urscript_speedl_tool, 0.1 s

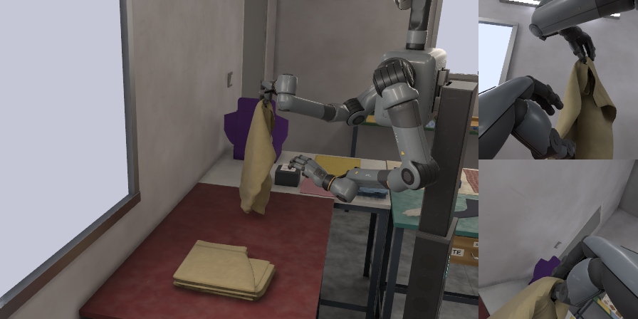R 111 399 1956, -17 83 54, -24 -56 79, 1, tips 13 35 124, 24 50 125, 6 55 126, -13 48 121. L 258 627 1791, -51 29 81, 63 77 12, 53, tips 17 -12 124, 27 -80 125, 6 -81 125, -16 -80 121. Base. Camera 911, 1 32 95, 100 -3 0

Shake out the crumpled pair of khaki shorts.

speedl(in_tool([0.000, 0.000, 0.000, 0.00, 0.00, 0.00]), a=5) # right
rq_move(255) # right
set_thumb([0.000, 0.000, 0.000]) # right
set_index([0.000, 0.000, 0.000]) # right
set_middle([0.000, 0.000, 0.000]) # right
set_ring([0.000, 0.000, 0.000]) # right
speedl(in_tool([0.048, -0.033, 0.065, 0.13, 0.16, -0.58]), a=5) # left
rq_move(125) # left
set_thumb([0.000, -0.019, 0.001]) # left
set_index([0.000, 0.000, 0.000]) # left
set_middle([0.000, 0.000, 0.000]) # left
set_ring([0.000, 0.000, 0.000]) # left
set_base([0.000, 0.000, 0.00])
